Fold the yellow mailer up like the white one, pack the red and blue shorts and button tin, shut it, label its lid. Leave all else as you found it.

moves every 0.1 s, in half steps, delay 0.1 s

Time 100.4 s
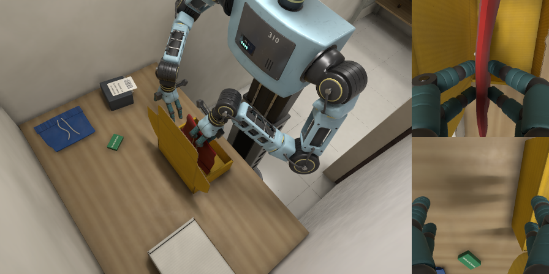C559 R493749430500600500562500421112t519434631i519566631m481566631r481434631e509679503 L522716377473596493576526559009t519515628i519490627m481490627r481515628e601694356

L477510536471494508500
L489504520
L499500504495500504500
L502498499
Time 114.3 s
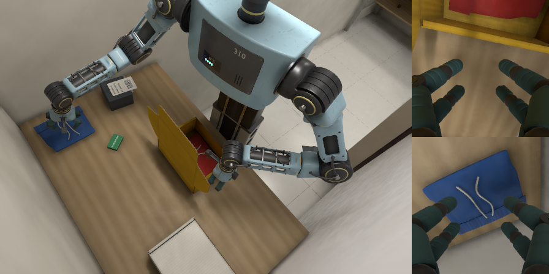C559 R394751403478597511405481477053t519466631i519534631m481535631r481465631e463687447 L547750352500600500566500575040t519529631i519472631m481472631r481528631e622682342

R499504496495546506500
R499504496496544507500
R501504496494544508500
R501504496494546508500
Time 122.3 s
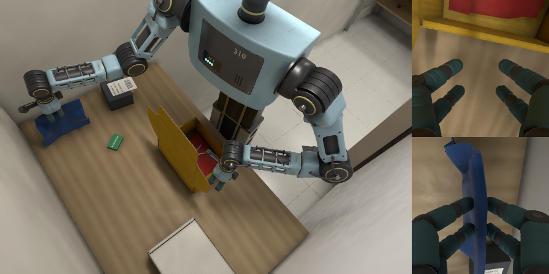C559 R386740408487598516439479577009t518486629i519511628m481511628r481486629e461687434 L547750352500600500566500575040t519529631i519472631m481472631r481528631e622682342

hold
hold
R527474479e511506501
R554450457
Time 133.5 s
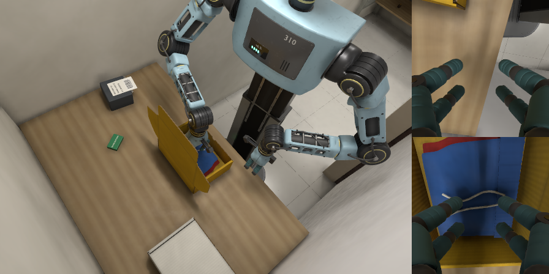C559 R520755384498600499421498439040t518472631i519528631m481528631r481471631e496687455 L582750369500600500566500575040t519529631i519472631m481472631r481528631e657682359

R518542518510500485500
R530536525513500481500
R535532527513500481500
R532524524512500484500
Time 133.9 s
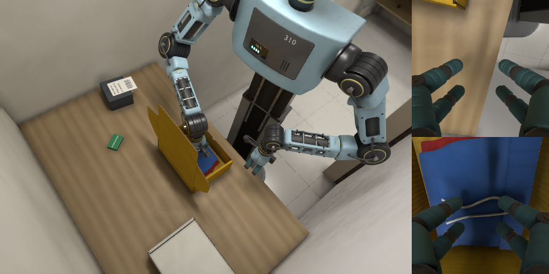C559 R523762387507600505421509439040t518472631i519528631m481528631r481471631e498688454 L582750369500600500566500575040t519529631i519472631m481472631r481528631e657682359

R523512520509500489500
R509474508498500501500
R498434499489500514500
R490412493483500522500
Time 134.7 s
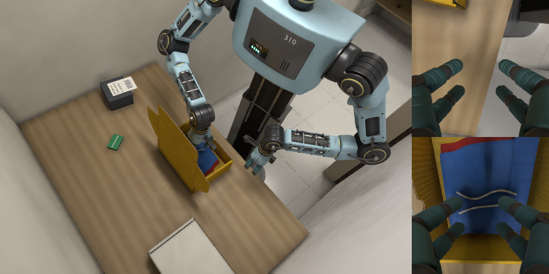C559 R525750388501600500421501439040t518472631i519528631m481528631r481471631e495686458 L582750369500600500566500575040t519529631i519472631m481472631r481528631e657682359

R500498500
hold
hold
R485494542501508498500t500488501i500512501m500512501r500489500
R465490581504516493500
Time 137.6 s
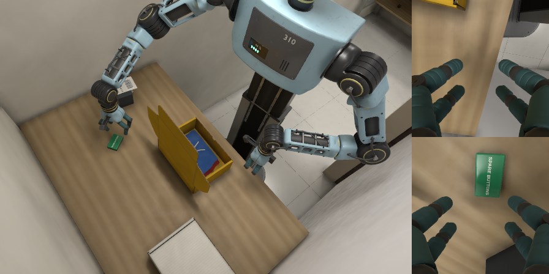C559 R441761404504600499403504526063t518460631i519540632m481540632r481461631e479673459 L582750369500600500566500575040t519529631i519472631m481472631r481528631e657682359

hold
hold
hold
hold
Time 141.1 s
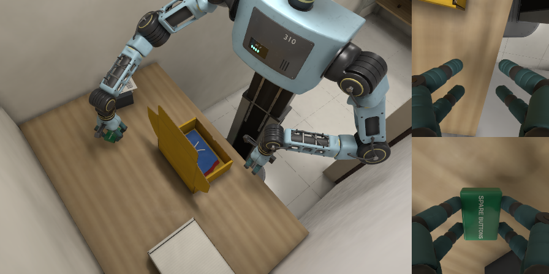C559 R439760400500600500404500527039t518473631i519529631m481528631r481473631e479672457 L582750369500600500566500575040t519529631i519472631m481472631r481528631e657682359

hold
R523484535510494493500
R545470568521488486500
R566460597523480479500
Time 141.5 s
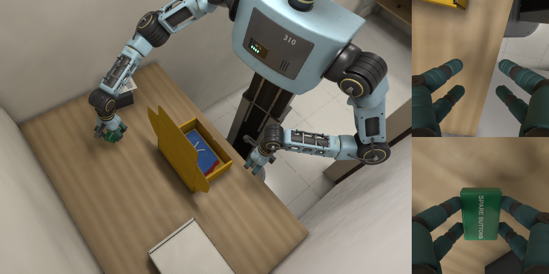C559 R440759403502600503403501526039t518473631i519529631m481528631r481473631e478671461 L582750369500600500566500575040t519529631i519472631m481472631r481528631e657682359

R573460608519478478500
R578462609512476476500
R582464607505476476500
R587464604499474475500
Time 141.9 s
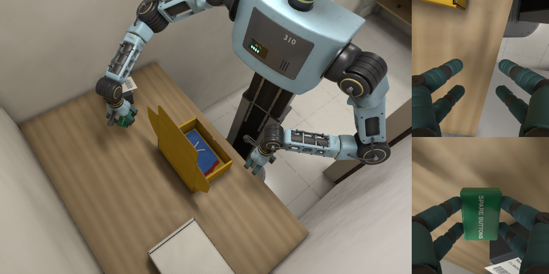C559 R452753420513598513402511514039t518473631i519529631m481528631r481473631e477665477 L582750369500600500566500575040t519529631i519472631m481472631r481528631e657682359

R595466597493470477500
R605466582490466480500
R617466564489464484500
R626468532493462492500
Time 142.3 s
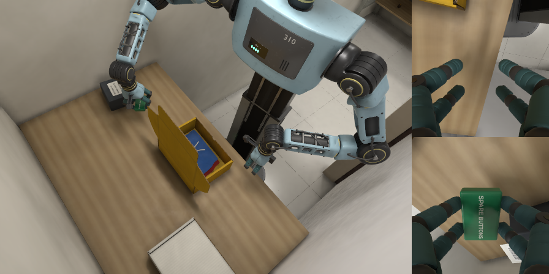C559 R468747436521597512403522495039t518473631i519529631m481528631r481473631e477652492 L582750369500600500566500575040t519529631i519472631m481472631r481528631e657682359

R631472499497460497500
R629478462501460502500
R618482434502462508500e510572464
R605488411503464512500
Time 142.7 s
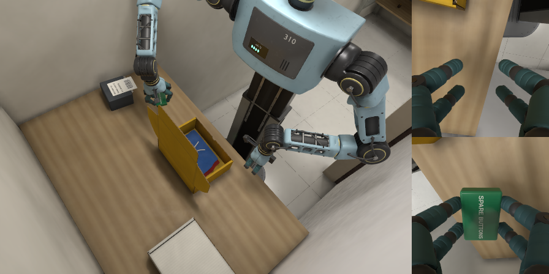C559 R489743435519597516406523473039t518473631i519529631m481528631r481473631e478653492 L582750369500600500566500575040t519529631i519472631m481472631r481528631e657682359

R595494397504468513500
R586500389501472512500
R581504386497474511500
R574508384489474512500
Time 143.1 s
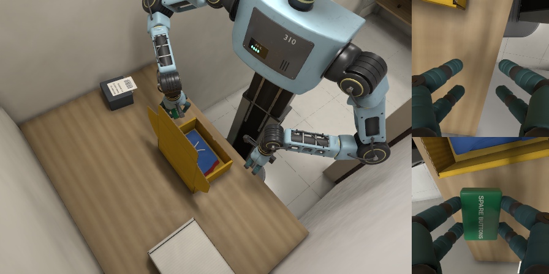C559 R505742418508598520412517456039t518473631i519529631m481528631r481473631e483673477 L582750369500600500566500575040t519529631i519472631m481472631r481528631e657682359

R571512385480476510500
R563518394471478507500
R555526409466480504500
R537550441471486500500
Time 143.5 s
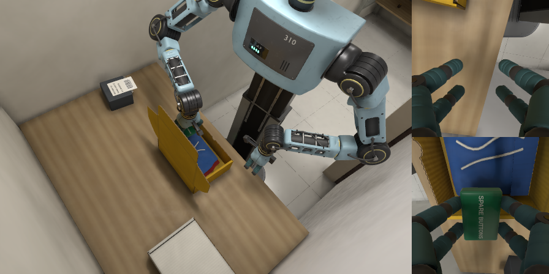C559 R516745399501599510418506443039t518473631i519529631m481528631r481473631e489682464 L582750369500600500566500575040t519529631i519472631m481472631r481528631e657682359

R519574472e518514491
R505592494
R499594502
R500576506
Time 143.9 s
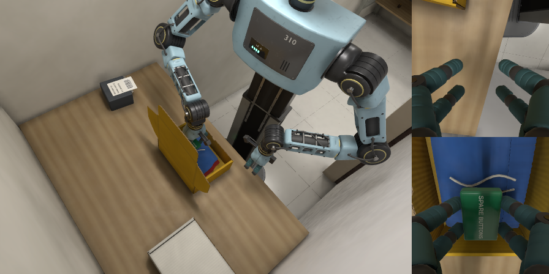C559 R520759392501600501421501439039t518473631i519529631m481528631r481473631e493685461 L582750369500600500566500575040t519529631i519472631m481472631r481528631e657682359

R500554506
R500536506
R501528504
R501520502
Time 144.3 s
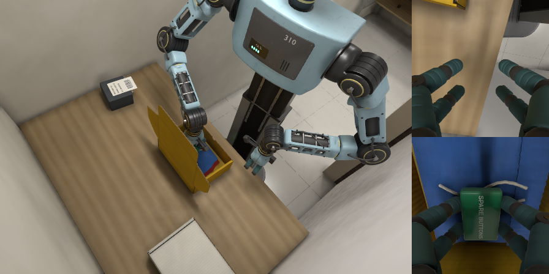C559 R520767393501600500421501439039t518473631i519529631m481528631r481473631e495686461 L582750369500600500566500575040t519529631i519472631m481472631r481528631e657682359

hold
hold
hold
hold
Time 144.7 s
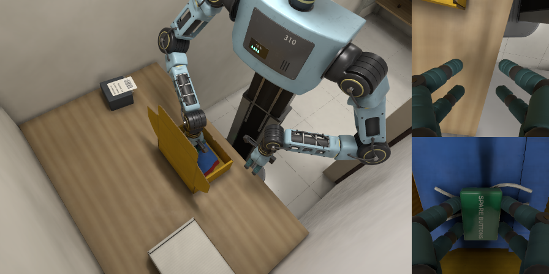C559 R519768393501600500421501439039t518473631i519529631m481528631r481473631e496687461 L582750369500600500566500575040t519529631i519472631m481472631r481528631e657682359

R501498502501500502500t500508498i500487497m500487497r500512497
Rt500501500i500501500m500501500r500501500
Rt500498500i500502500m500502500r500498500
Rt500496500i500504500m500504500r500496500
Rt500491500i500507500m500507500r500491500
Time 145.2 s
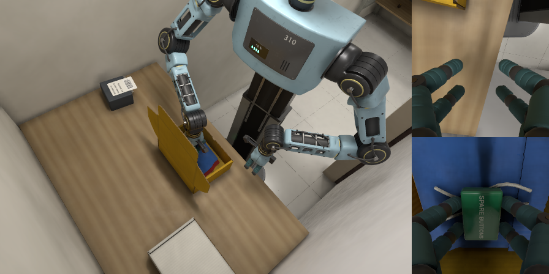C559 R519768393500600500421500439044t518471631i519531631m481531631r481471631e496687460 L582750369500600500566500575040t519529631i519472631m481472631r481528631e657682359

Rt500491500i500508500m500507500r500491500
Rt500494500i500505500m500505500r500494500
Ri500502500
hold
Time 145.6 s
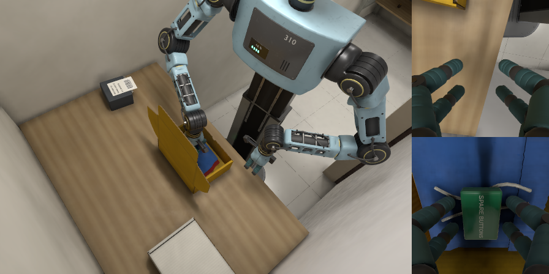C559 R519768393500600500421500439059t518463631i519538631m481537631r481463631e496687460 L582750369500600500566500575040t519529631i519472631m481472631r481528631e657682359

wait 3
R501484502
R501456502
R501430502
R501418502
R502414501
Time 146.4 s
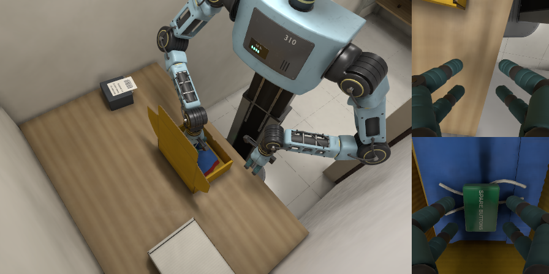C559 R519761393500600500421500439059t518463631i519538631m481537631r481463631e493685462 L582750369500600500566500575040t519529631i519472631m481472631r481528631e657682359

R501414502e474482503
R501428502
R501456502
hold
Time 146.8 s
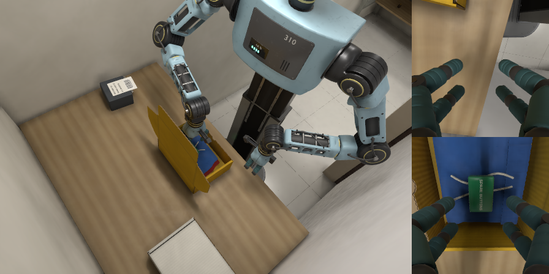C559 R519747393500600500421500439059t518463631i519538631m481537631r481463631e490682463 L582750369500600500566500575040t519529631i519472631m481472631r481528631e657682359

hold
hold
hold
B496498500
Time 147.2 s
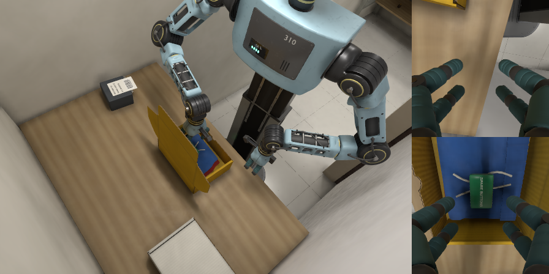C559 R520746393500600500421500439059t518463631i519538631m481537631r481463631e490682463 L582750369500600500566500575040t519529631i519472631m481472631r481528631e657682359

B486493500
R501498504 B472486499
B459480498
B450476498
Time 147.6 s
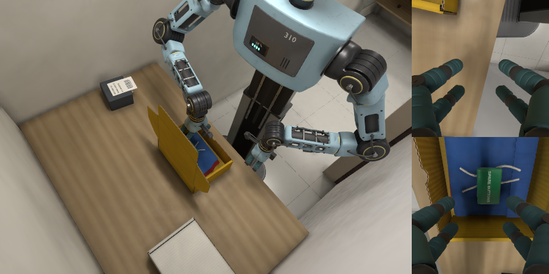C559 R522746403500600501421501439059t518463631i519538631m481537631r481463631e492682474 L585750378500600501566499575040t519529631i519472631m481472631r481528631e660682370

B447475498
B451477498
B460481499
B474487499
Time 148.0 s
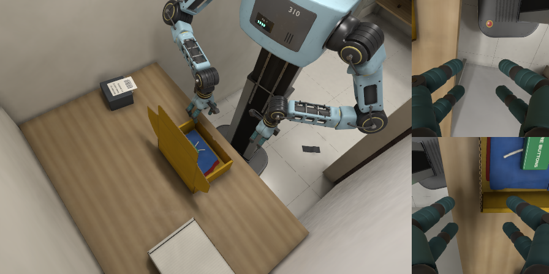C559 R528746427500600500420500439059t518463631i519538631m481537631r481463631e498682496 L591749403500600500566500575040t519529631i519472631m481472631r481528631e665682391

B489494500
hold
hold
hold
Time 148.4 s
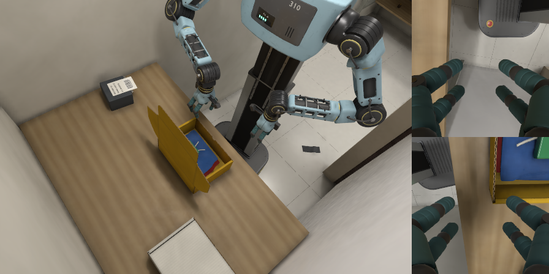C559 R528746428500600500420500439059t518463631i519538631m481537631r481463631e499682499 L591750404500600500566500575040t519529631i519472631m481472631r481528631e666682394

hold
hold
hold
hold
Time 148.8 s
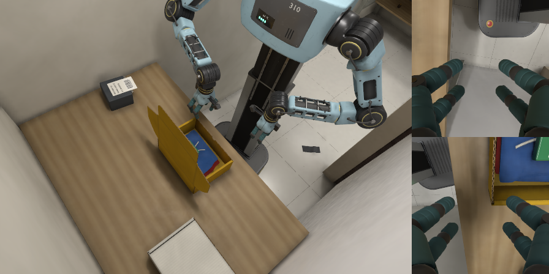C559 R528746429500600500420500439059t518463631i519538631m481537631r481463631e499682499 L591750404500600500566500575040t519529631i519472631m481472631r481528631e666682394

hold
hold
hold
hold
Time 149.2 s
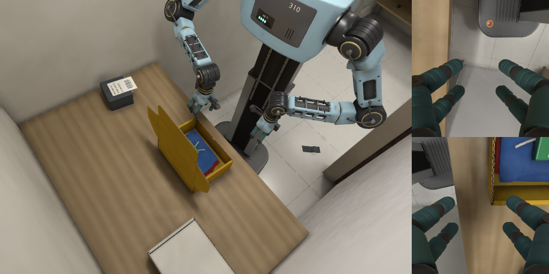C559 R528746429500600500420500439059t518463631i519538631m481537631r481463631e499682499 L591750404500600501566500575040t519529631i519472631m481472631r481528631e666682394

R493466490501508502500t500504500i500495500m500496500r500504500 L476478474506496507500t500504500i500496500m500496500r500504500
R484434475503514503500i500494500m500494500r500506500 L450456442512494513500
R478408461502520501500i500496500m500496500r500504500 L429438415516492518500i500496500m500496500r500504500
R476404455501520498500t500505500i500492499m500492499r500508499 L427432407515492523500
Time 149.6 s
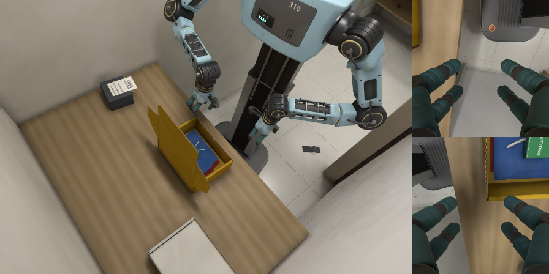C559 R526738425499600501417500445051t518466631i519533631m481533631r481467631e498682496 L584744397494600506564499577047t519532631i519469631m481469631r481531631e663682390

R472402454497520490500t500511498i500484497m500484497r500516497 L427430407514492525500
R471402457493520483500t500500501i500499500m500501500r500499500 L430430410512494526500
R466406462487518479500t500497501i500504501m500504501r500496501 L432428411509496524500
R460410464483516476500 L432428411507496523500
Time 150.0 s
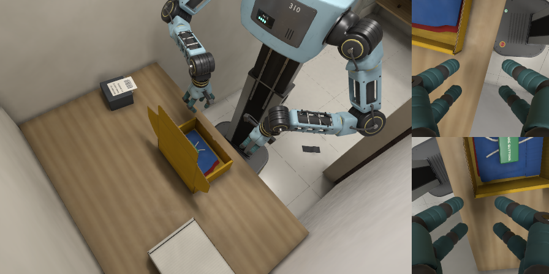C559 R520719417509600496411506456044t518469631i519529631m481529631r481470631e496680491 L570731379478597513561503579048t519532631i519468631m481468631r481532631e658682383

R451418468478512473500 L432426410504496522500
R442426471476510474500i500502500m500502500 L432426410503498518500
R429436477472506477500r500499500 L432428410503498516500
R415446481469504480500 L430428410504500513500
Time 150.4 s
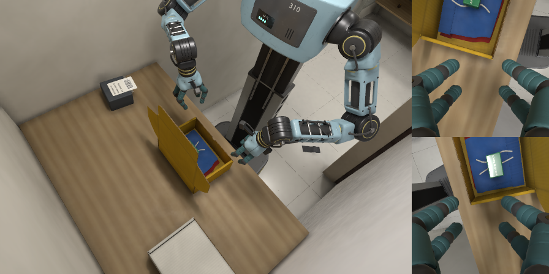C559 R512708412521596484410513459048t518468631i519532631m481532631r481468631e492677494 L560720365470594516560506580048t519532631i519468631m481468631r481532631e649681377

R404462486467504487500 L426432411505500511500
R397476489466506491500 L422434412507498510500
R395492489466510499500 L413442415512496511500
R395502485468514503500 L407454419518494511500
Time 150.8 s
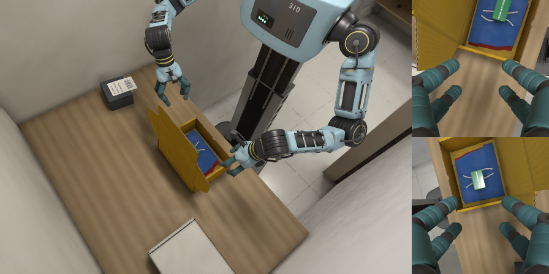C559 R495703409527590465409511460049t518468631i519532631m481532631r481468631e490674501 L546709350464591520559506581048t519532631i519468631m481468631r481532631e634678369

R401512481468520505500 L403472431525492515500
R411518480472522504500 L408490444528488517500
R440516486480516504500 L434500467521490515500
R471510494490510503500
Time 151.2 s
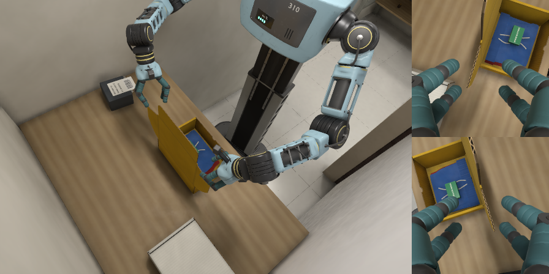C559 R478705405520583447405503469049t518468631i519532631m481532631r481468631e491674506 L529705339455583532554497584048t519532631i519468631m481468631r481532631e617673365

hold
hold
hold
hold
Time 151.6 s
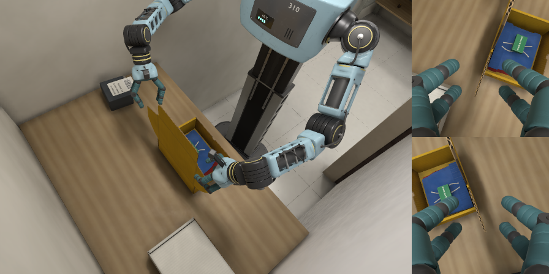C559 R478706405519582447405503470049t518468631i519532631m481532631r481468631e491674506 L529705339454583532554498584048t519532631i519468631m481468631r481532631e616673366

hold
hold
R502498501 L501500502
hold
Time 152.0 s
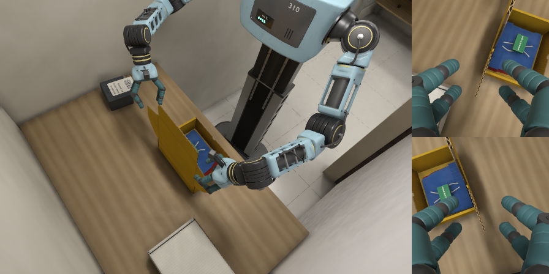C559 R478706405519583447405503470049t518468631i519532631m481532631r481468631e491674506 L529706339454583532554498584048t519532631i519468631m481468631r481532631e616673366

L502498501
hold
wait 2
R502532501500508500500 L502532501500492500500
R505564503500516500500t500501500i500499500m500499500r500501500 L503566503500484500500i500501500m500501500r500499500
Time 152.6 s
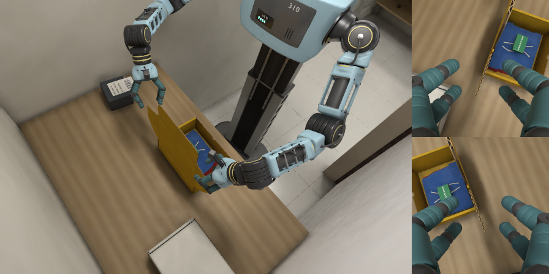C559 R478706405519583447405503470049t518468631i519532631m481532631r481468631e492674506 L529706339454583532554498584048t519532631i519468631m481468631r481532631e616674366

R507584504500526500500t500505499i500493499m500493499r500507499 L504586507500472500500t500496499i500507499m500507499r500493499
R507580504501534502500t500505500i500495500m500495500r500505500e530522516 L506580507498464501500t500495500i500505500m500505500r500495500
R507562504501542502500t500504499i500494499m500494499r500506499 L506560507498458501500t500498500i500501500m500501500r500499500
R507544504501546502500t500509498i500488497m500488497r500512497 L506542507498456501500t500496500i500506499m500506499r500494499
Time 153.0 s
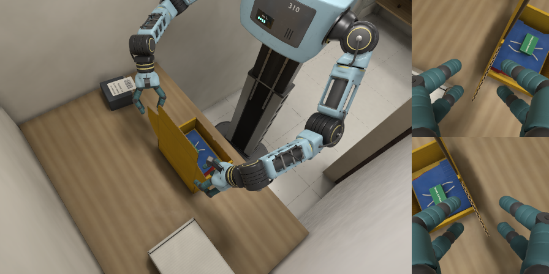C559 R479719405510583445401503485040t518472631i519528631m481528631r481472631e497678509 L529719339449583524539498592040t519529630i519472631m481472631r481528631e620680371

R512524505501548502500t500502500i500497500m500497500r500503500 L509524508498454501500t500496500i500503500m500503500r500497500
R517512508501546502500t500507499i500491498m500490498r500509498 L512512511498452501500t500497499i500505499m500505499r500495499
R524504510501546502500t500499501i500501501m500501501r500498501 L516504518498452499500t500492498i500512497m500512497r500488497
R531500512501548502500t500506499i500492498m500491498r500508498 L518500526499452498500t500499501i500503501m500499501r500496501
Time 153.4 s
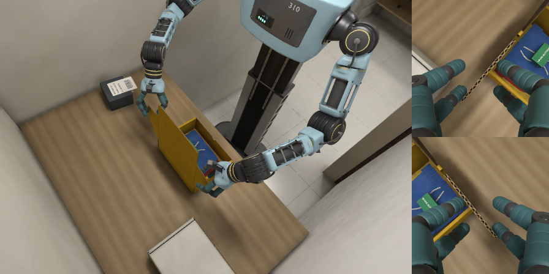C559 R480723406495583445401502513028t518476630i519521630m481522630r481480629e502682511 L530723340445583508513498599034t519526630i519476630m481475630r481524630e626685377

R534498509501548502500t500511496i500485495m500483494r500515495 L518500532500454500500t500502501i500502501
R537498506502548501500t500514495i500480492m500477491r500520492 L516498535500454500500i500501502r500499502
R538498501502548499500i500485494r500515494 L513500536500454500500i500503501r500497501
R537498499500548500500t500514496i500489496m500480492r500511496 L509498537499452498500r500495500
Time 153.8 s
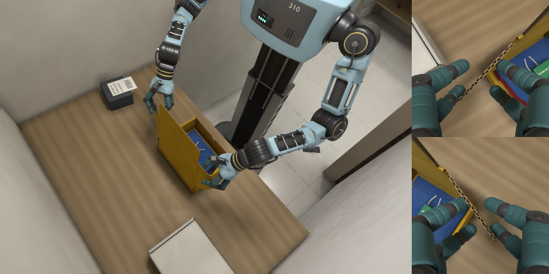C559 R485724407479583449408501539009t518481629i519506625m481515628r481494625e511687510 L533723345445583493486499599030t518526631i519480631m481472632r481519631e631689384

R538498495500548500500t500513497m500485495r500506499 L504500541499452498500i500505500m500502499r500495500
R539496491501548502500i500495499m500486495r500507498e552530456 L500500542500452500500i500505500m500502499r500495500
R537496485501548502500i500493497m500486495e549528446 L493500542498452501500i500505500m500502499r500495500
R534498480501548502500i500491496r500509496e547524440 L488498539498452501500i500505500m500501499r500495500
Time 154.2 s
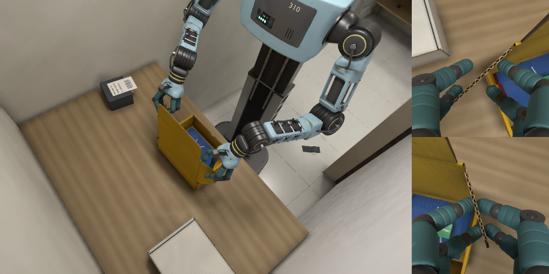C559 R491724406465583457422500563000t518489628i519504625m481511628r481496625e520693503 L533724350450583478459499591026t518527631i519485631m481468632r481514631e630693393

R531498476500548500500t500505498i500489494 L484498536499452498500i500505500m500501499r500495500
R528498475500548500500i500487492r500511494 L480498533499452498500i500505500m500501500r500495500
R524498476502546499500t500503499 L481500528499452498500i500505500r500495500e453504539
R522500477502544501500 L482500524498456499500i500501500m500501500r500495500
